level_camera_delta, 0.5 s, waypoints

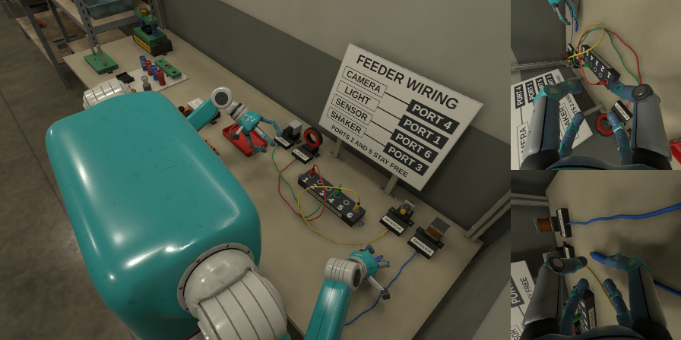R 347 857 402, 63 63 45, -78 55 32, 38, tips 0 -26 123, 26 0 123, 0 26 123, -25 0 123. L 56 716 759, 74 58 -35, -67 58 -45, 56, tips 0 35 123, 34 0 123, 0 -34 123, -34 0 123. Base. Camera 902, 0 75 66, 100 -1 0

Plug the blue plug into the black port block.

R528527520500502500499t500499500i500500500m500500500r499500500 L500500500500500500499t500501500i500500500m500500500r500500500
